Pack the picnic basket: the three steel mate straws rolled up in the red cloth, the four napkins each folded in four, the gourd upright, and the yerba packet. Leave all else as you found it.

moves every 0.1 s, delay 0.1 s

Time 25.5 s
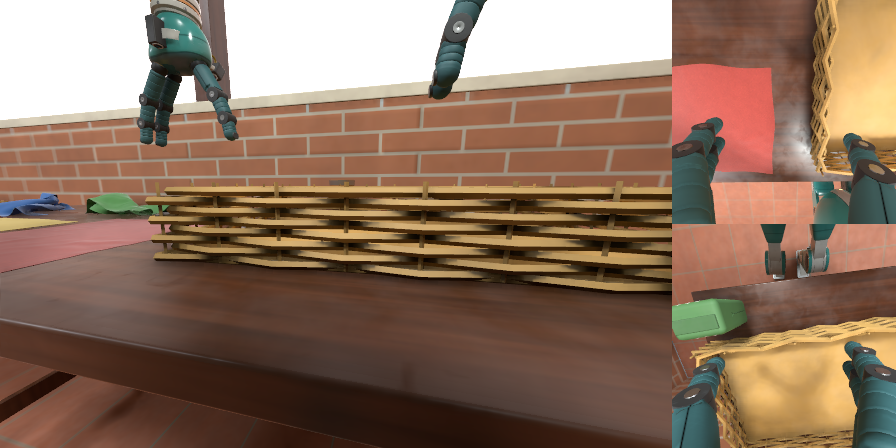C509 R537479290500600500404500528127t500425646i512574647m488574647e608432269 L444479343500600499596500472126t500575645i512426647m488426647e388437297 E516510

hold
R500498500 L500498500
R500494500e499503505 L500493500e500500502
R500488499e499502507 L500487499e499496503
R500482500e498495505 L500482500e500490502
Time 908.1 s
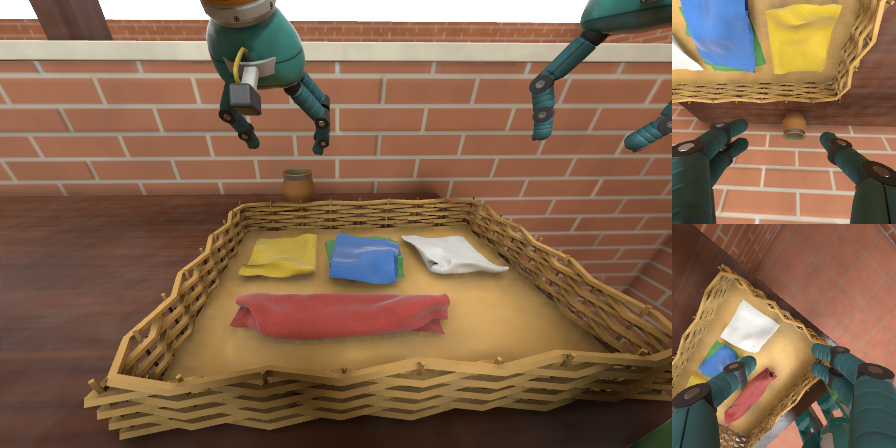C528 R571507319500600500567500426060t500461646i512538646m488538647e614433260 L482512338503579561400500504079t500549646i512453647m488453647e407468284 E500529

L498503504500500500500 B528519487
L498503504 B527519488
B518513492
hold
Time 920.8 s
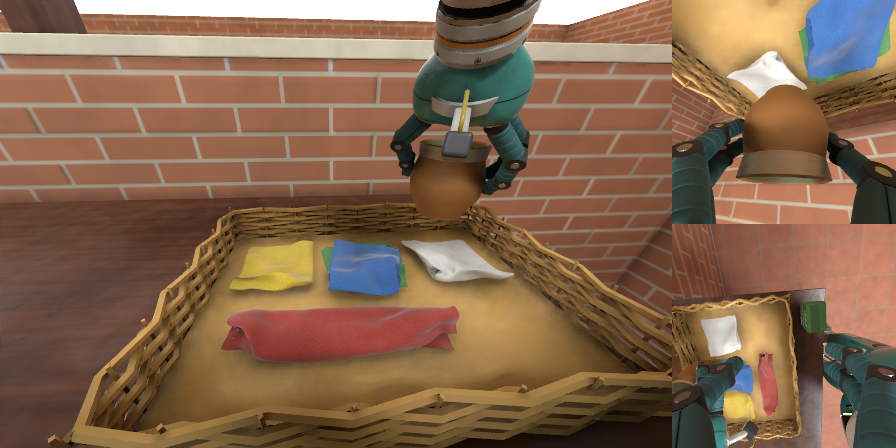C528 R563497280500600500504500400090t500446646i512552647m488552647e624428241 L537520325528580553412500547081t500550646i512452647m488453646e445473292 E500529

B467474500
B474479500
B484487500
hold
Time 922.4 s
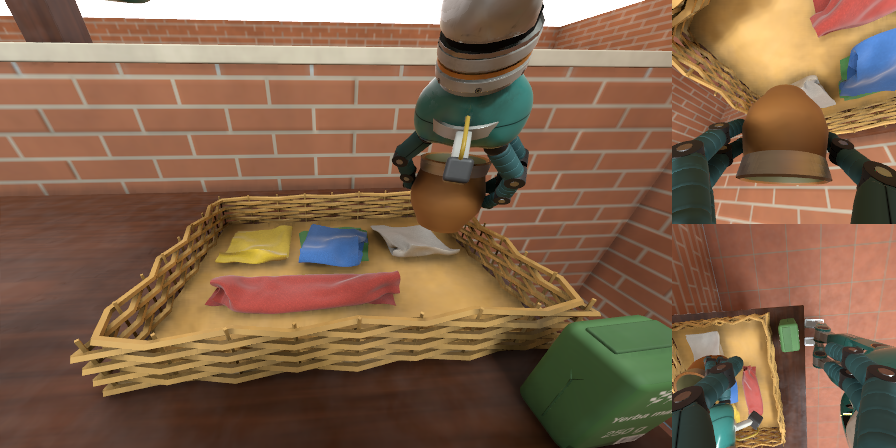C528 R563497280500600500504500400090t500446646i512552647m488552647e625428239 L538526323528580553412500547081t500550646i512452647m488453646e447476290 E500529

L503522497
L502523497500500499500
L502523498
L501523499
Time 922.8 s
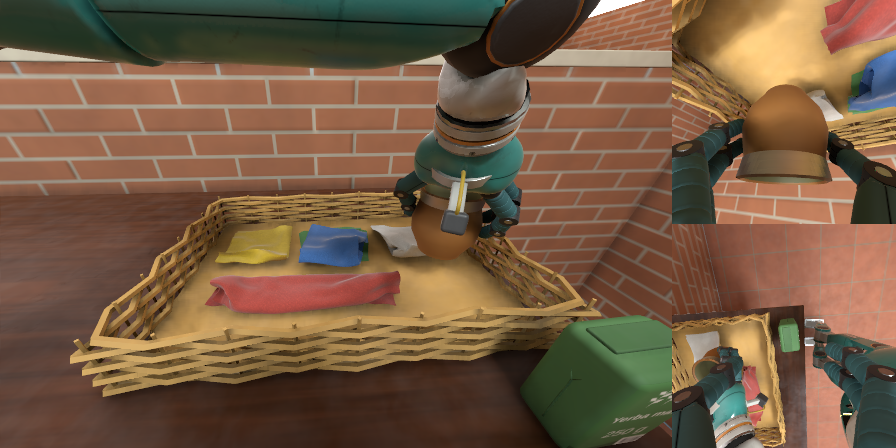C528 R563497280500600500504500400090t500446646i512552647m488552647e625428239 L539536322528580553412500547081t500550646i512452647m488453646e448482289 E500529

L501522499
L501519499
L500512499
L500506500
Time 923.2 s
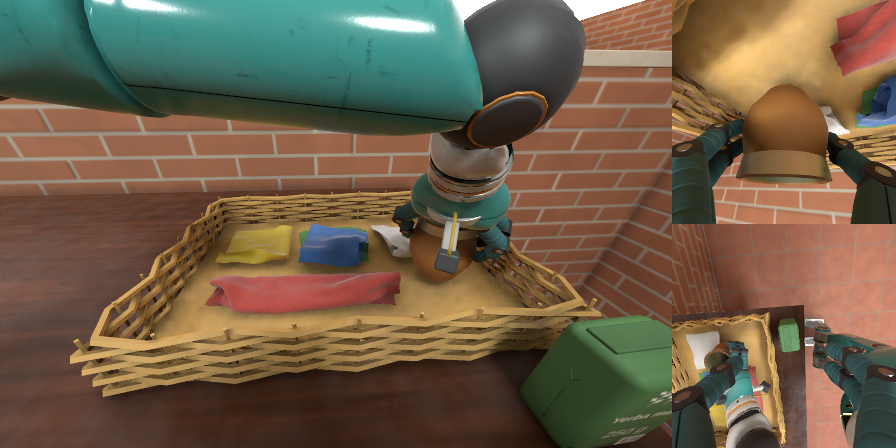C528 R563497280500600500504500400090t500446646i512552647m488552647e625428239 L539545322529580553412500547081t500550646i512452647m488453646e449488288 E500529

L500502500
hold
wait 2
L500500500
L500502500
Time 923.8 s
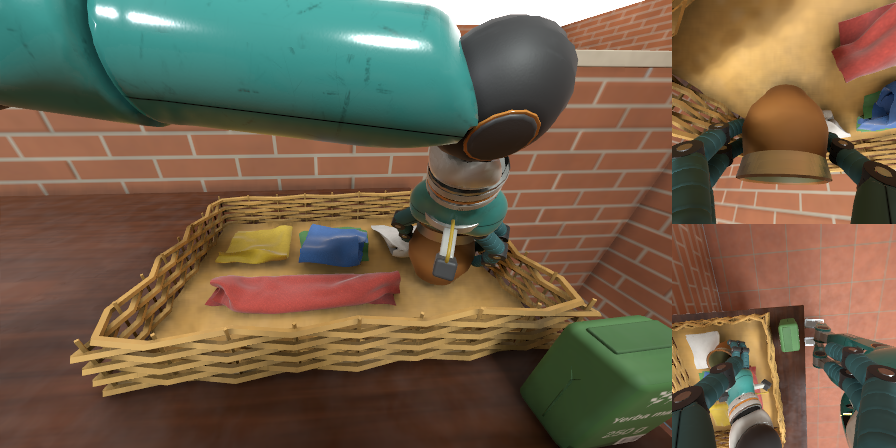C528 R563497280500600500504500400090t500446646i512552647m488552647e625428239 L539546322529580553412500547081t500550646i512452647m488453646e449489288 E500529

L500503500
L500502500
L500502500
L500503500
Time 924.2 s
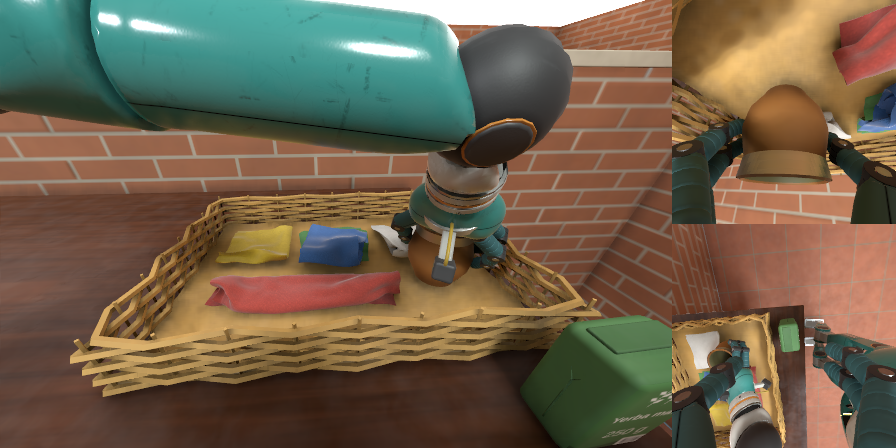C528 R563497280500600500504500400090t500446646i512552647m488552647e625428239 L539547322529580553412500547081t500550646i512452647m488453646e449490287 E500529

L500503500
L500502500
L500502499
L500503499
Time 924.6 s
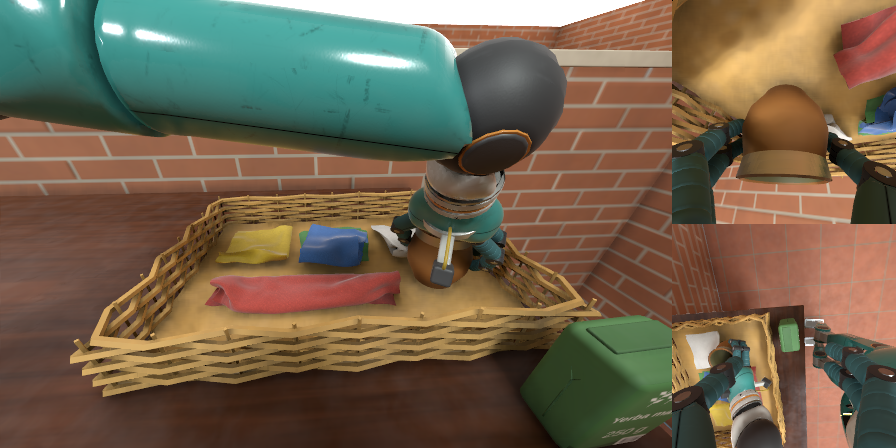C528 R563497280500600500504500400090t500446646i512552647m488552647e625428239 L539548322529580553412500547081t500550646i512452647m488453646e449490287 E500529

L500503500
L500500500
hold
hold
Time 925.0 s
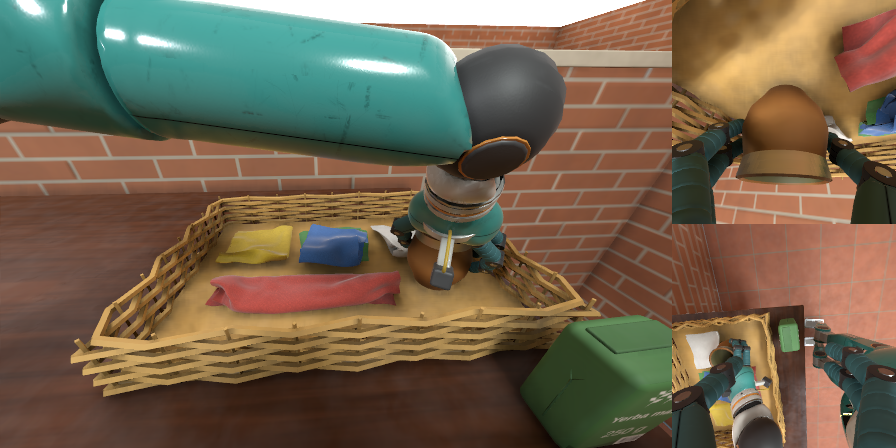C528 R563497280500600500504500400090t500446646i512552647m488552647e625428239 L539549322528580553412500547081t500550646i512452647m488453646e449491287 E500529

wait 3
Lt500485499i500512500m500512500
Lt500493500i500505500m500505500
Lt500501500i500499500m500499500
Lt500502500i500498500m500498500
Lt500503500i500497500m500497500
Lt500502500
Lt500501500i500499500
Lt500504500i500495500m500493500
Lm500494500
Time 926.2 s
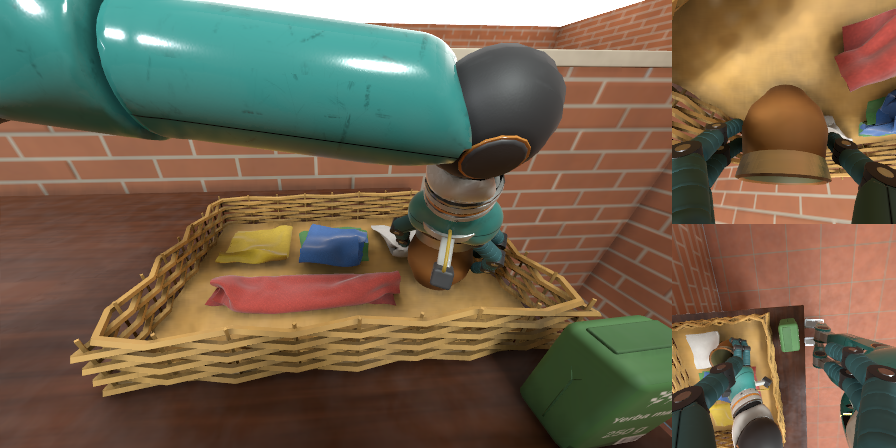C528 R563497280500600500504500400090t500446646i512552647m488552647e625428239 L539549322528580553412500547087t500554646i512449647m488450647e449491287 E500529

hold
Lt500501500
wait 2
Lt500506500i500493500m500493500
hold
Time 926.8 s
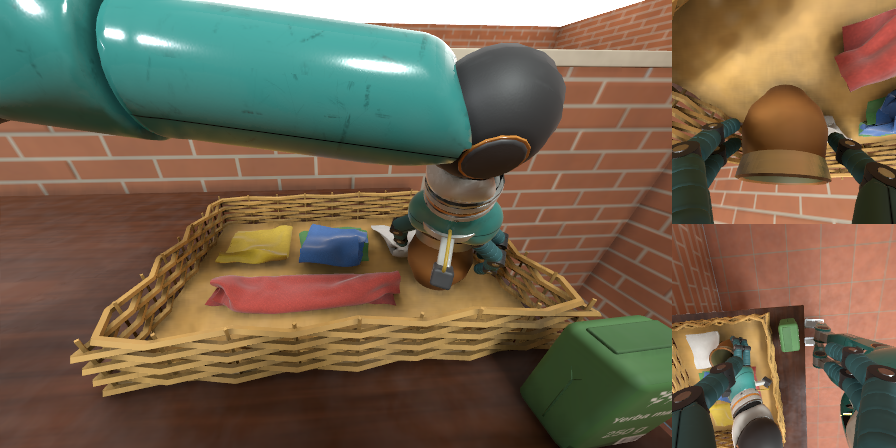C528 R563497280500600500504500400090t500446646i512552647m488552647e625428239 L539549322529580553412500547097t500558646i512444647m488444647e449491287 E500529

Li500495500m500495500
hold
hold
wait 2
L498494497
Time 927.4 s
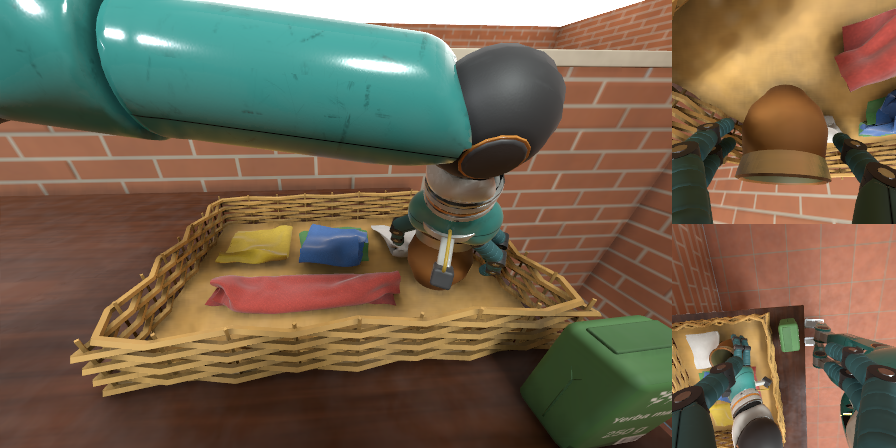C528 R563497280500600500504500400090t500446646i512552647m488552647e625428239 L539549322529580553412500547108t500563646i512438647m488438647e449491287 E500529

L496487493t500501500i500499500m500499500
L495480490
L493475488
L493472487
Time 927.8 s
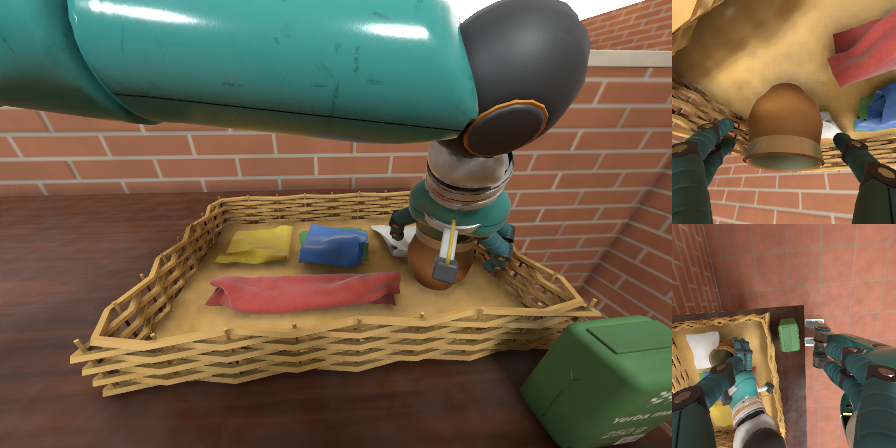C528 R563497280500600500504500400090t500446646i512552647m488552647e625428239 L538544319529580553412500547110t500564646i512438647m488438647e447488288 E500529

L494471487
L494472487500500501500
L493471488t500498500
L490473490498498501500t500499500i500501500m500501500
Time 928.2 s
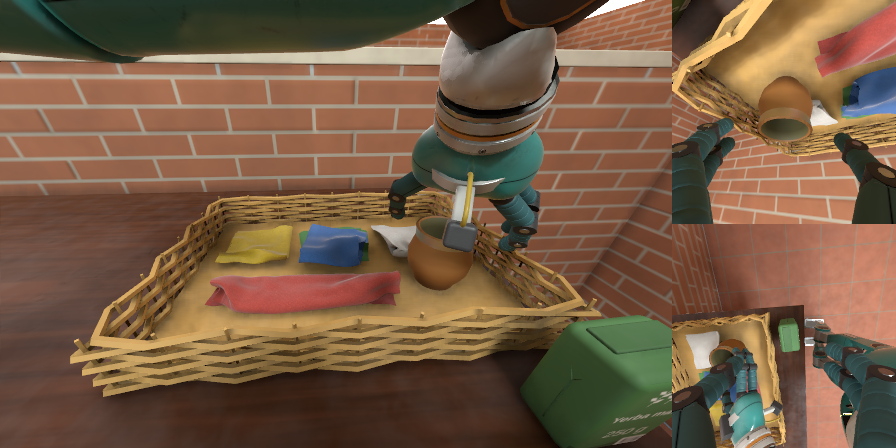C528 R563497280500600500504500400090t500446646i512552647m488552647e625428239 L535531313528580553412500547110t500564646i512437647m488437647e444482290 E500529

L486474492497497501500t500499500i500499500m500499500
L481476493497496502500t500496501i500503501m500503501
L479478494496495502500t500497500i500503500m500503500
L476481495496495502500t500496500i500503500m500503500
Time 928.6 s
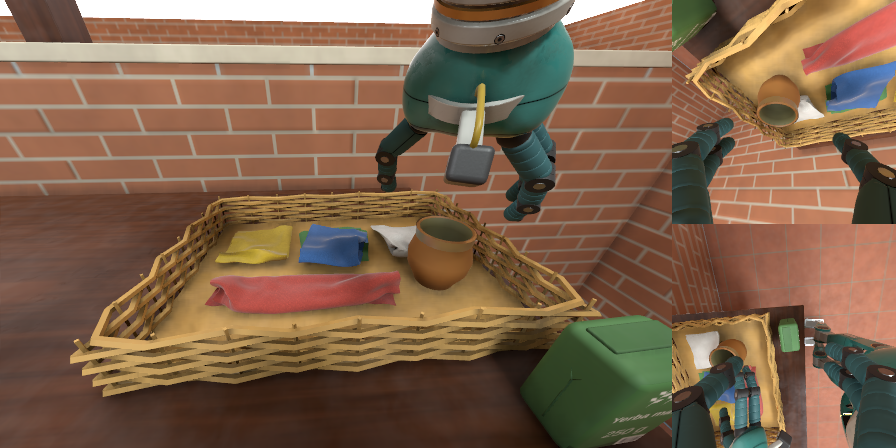C528 R563497280500600500504500400090t500446646i512552647m488552647e625428239 L529519309525582552410500544108t500562646i512438647m488438647e441475291 E500529

L474482496496496502500t500499499
L473484497496496502500t500499500i500501500m500501500
L472487498496495502500t500495501i500505501m500505501
L471489499497496502500t500499500i500501500m500501500e477489497
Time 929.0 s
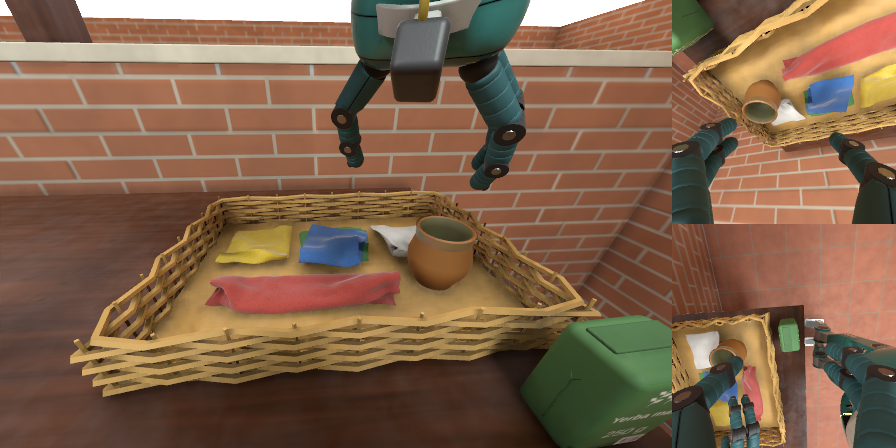C528 R563497280500600500504500400090t500446646i512552647m488552647e625428239 L517511307519586548407500537102t500559646i512441647m488441647e433471290 E500529

L470490500497497502500t500495500i500504500m500504500
L469491501496498502500t500501500i500499500m500499500
L469493500496498502500t500495500i500503500m500504500
L470493501497498502500t500501500i500500499m500500499
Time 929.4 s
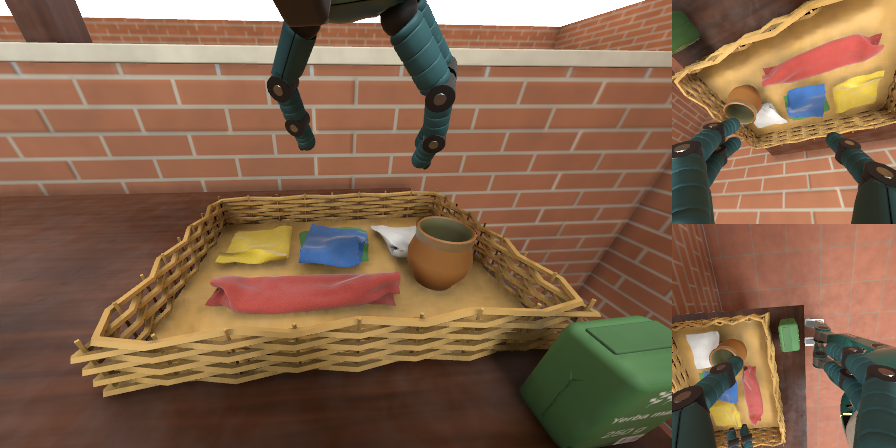C528 R563497280500600500504500400090t500446646i512552647m488552647e625428239 L504507307515589544406499533095t500555646i512444647m488444647e422467289 E500529

L470493501497498502500t500495500i500504500m500504500
L469494500496498502500t500501500i500500499m500500499
L469495500496498502500t500495500i500504500m500504500
L469496501497498502500t500502500i500500499m500499500
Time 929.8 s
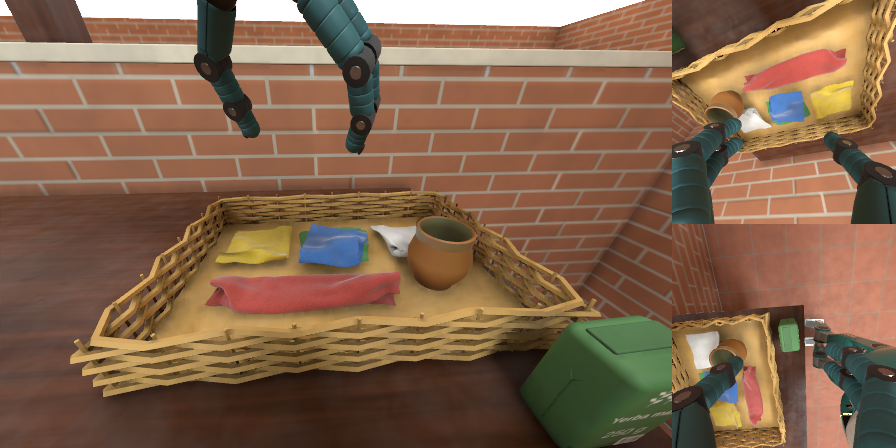C528 R563497280500600500504500400090t500446646i512552647m488552647e625428239 L490504307511591540405499530090t500553646i512446647m488446647e410465285 E500529

L469496501497498502500t500502499i500501500m500501500
L468497500497498502500i500499500m500499500
L469498500497498502500
L476499501497498501500
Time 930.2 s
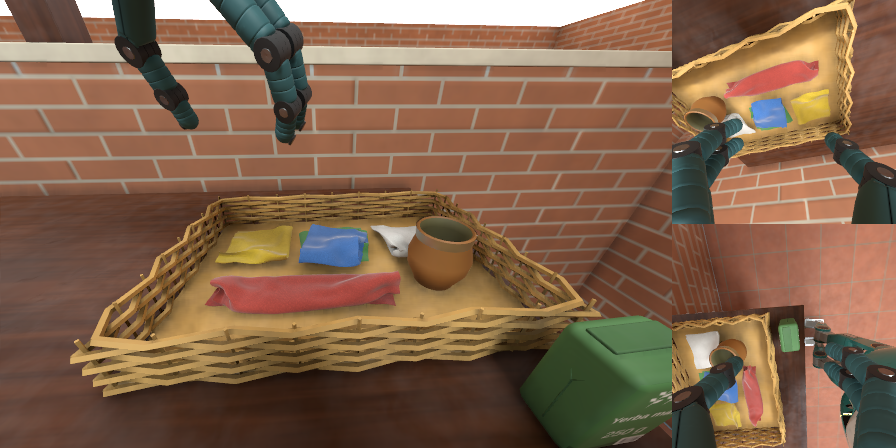C528 R563497280500600500504500400090t500446646i512552647m488552647e625428239 L476502307508593536404497528090t500554645i512447646m488447647e399463279 E500529

L483500501t500499500
L491500500
hold
hold
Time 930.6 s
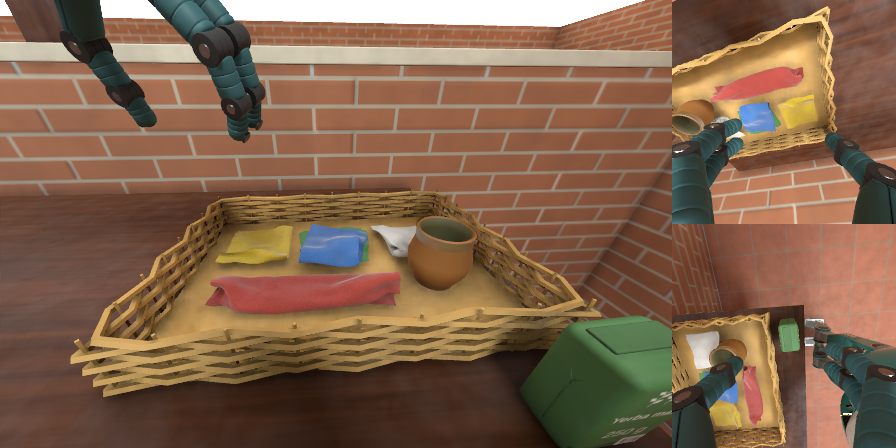C528 R563497280500600500504500400090t500446646i512552647m488552647e625428239 L468502307507594534403497526091t500554645i512447647m488447647e392463274 E500529

hold
R498507499t500501500i500499500m500499500
R497514498500499500500t500504500i500497500m500497500
R496522497500498500500t500505500m500498500
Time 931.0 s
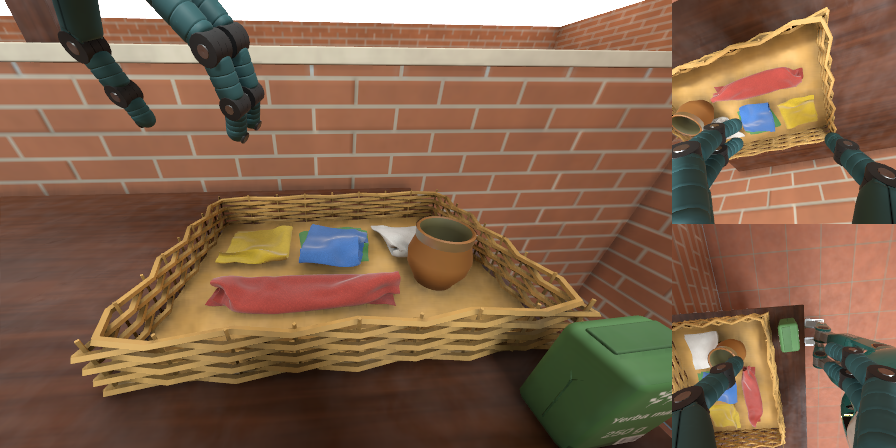C528 R562499280500600500504500400089t500447646i512552647m488552647e625428239 L468502307506594534403497526090t500554645i512447647m488447647e392463274 E500529

R494528497500498500500t500503500i500497500m500498500
R494531497500498500500t500499500
R495531497500498500500t500503500i500496500m500496500
R495530497500498500500t500503500i500496500m500496500
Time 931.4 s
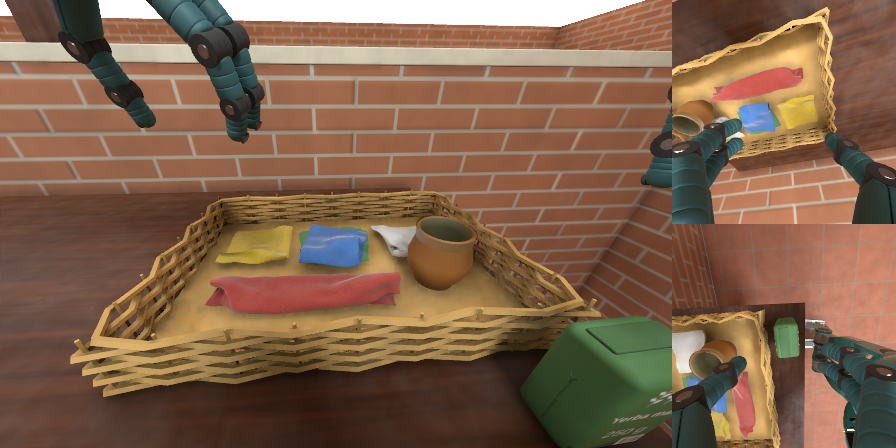C528 R560512278500600500507500400083t500449646i512549647m488550647e623430244 L468502307506594534403497526090t500554645i512447647m488447647e392463274 E500529

R495530498t500504500i500495500m500495500e495506515
R496531498500499500500i500497500m500496500e493506516
R497530498500498500500t500502500i500497500m500497500
R497524499t500502500m500498500
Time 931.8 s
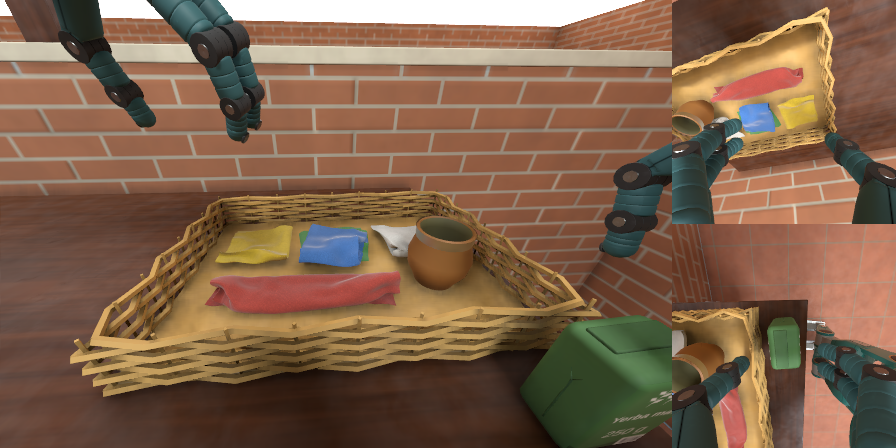C528 R558525277501600500510500400074t500453646i512544647m488545647e621433252 L468502307506594534403497526090t500554645i512447647m488447647e392463275 E500529

R498518499t500499500
R499509500t500504500i500495500m500495500
Rt500502500i500498500m500498500
Rt500507500i500496500m500495500
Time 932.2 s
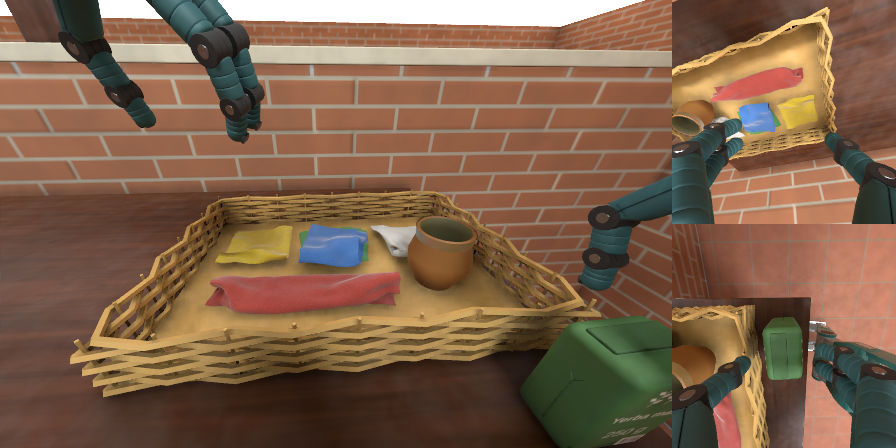C528 R557532277500600500510500401069t500456646i512541647m488542647e619437256 L468502307506594534403497526090t500554645i512447647m488447647e392463274 E500529

Rt500499500i500502500m500502500
Rt500499500
R500503500i500503500
R500506499i500501500m500501500
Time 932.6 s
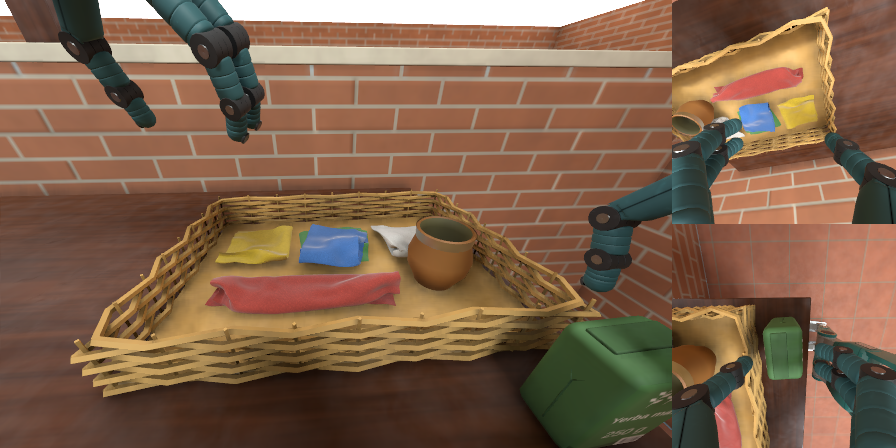C528 R557532277500600500510500401069t500457646i512542647m488542647e619437256 L468502307506594534403497526090t500554645i512447647m488447647e392463274 E500529

R500510499
R500513499500499501500
R500514500
R500513500
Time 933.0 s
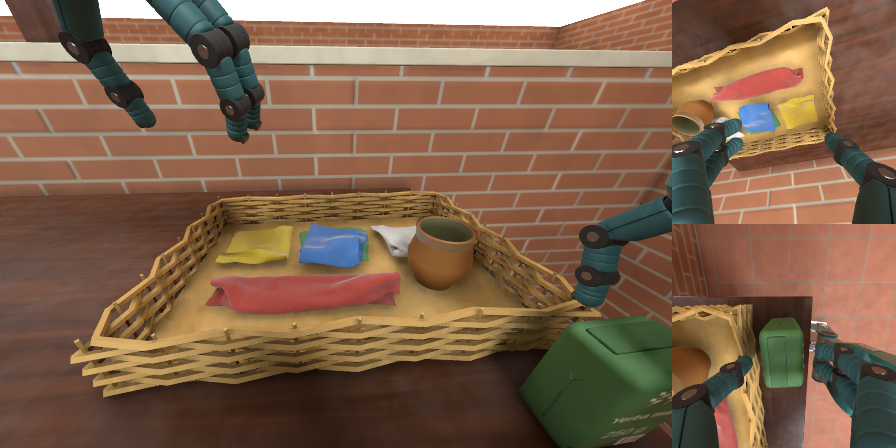C528 R557537276499600500511500401069t500457646i512542647m488543647e619439258 L468502307506594534403497526090t500554645i512447647m488447647e392463274 E500529

R500510500
R500507499
R500504500e497499503
hold
